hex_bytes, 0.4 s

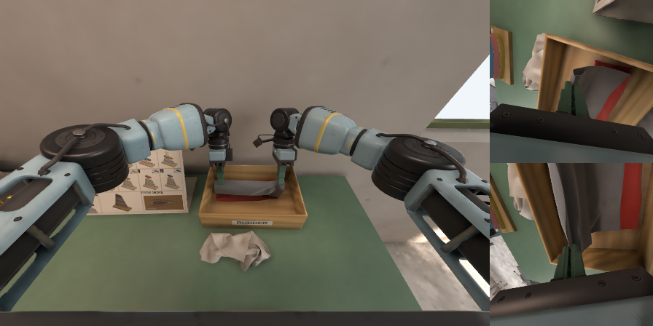R 125 438 380, 0 92 -39, -3 39 92, 3. L -84 438 378, 1 92 -39, -2 39 92, 3. Base. Head 0 43. Camera 589, 0 68 73, 100 0 0

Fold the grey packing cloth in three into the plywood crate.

7FF7FB81B8387F9804F408067FA80E819801802F3E800800800800800
